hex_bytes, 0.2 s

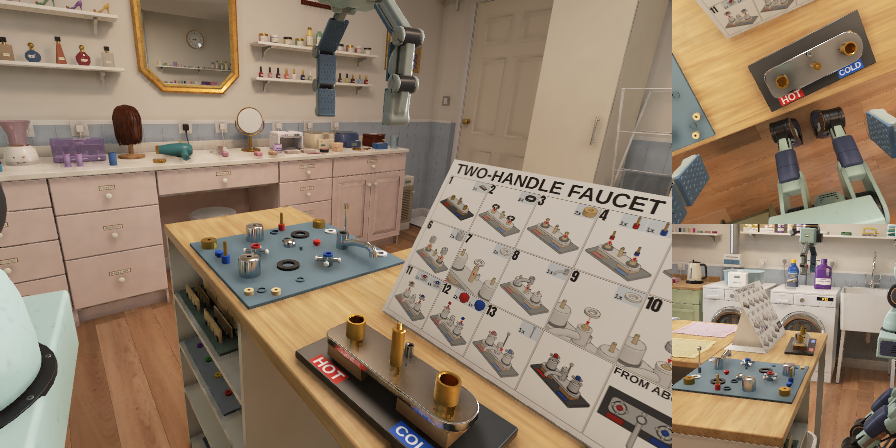R 23 23 455, 0 100 0, 48 0 -88, 138. Base. Camera 362, 1 31 95, 100 -3 0

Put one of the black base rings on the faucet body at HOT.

80080080080080080000082196681E
